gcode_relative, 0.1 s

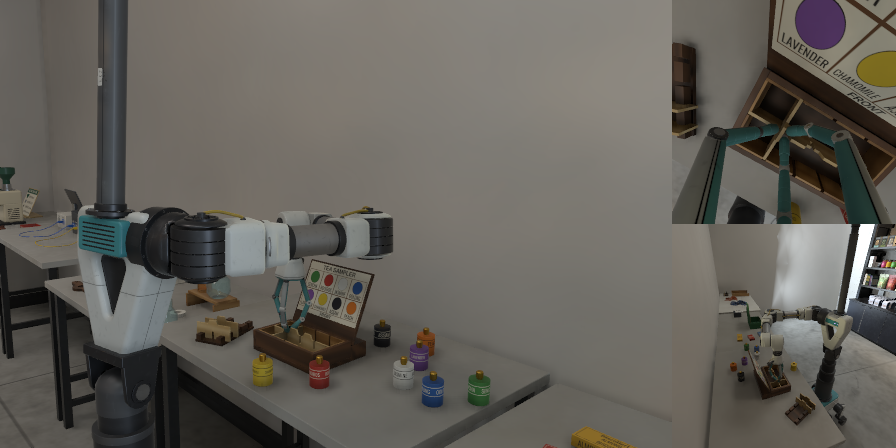R 540 2 66, 0 5 -100, -18 -98 -5, 12, tips 0 -16 199, 8 6 199, -9 6 199. Base. Camera -657 -987 610, 81 56 -16, 57 -82 1

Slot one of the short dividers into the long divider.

G91 G1 X-0.1 Y0.9 Z1.1
M100 (middle) -1.4 0.7 0.1
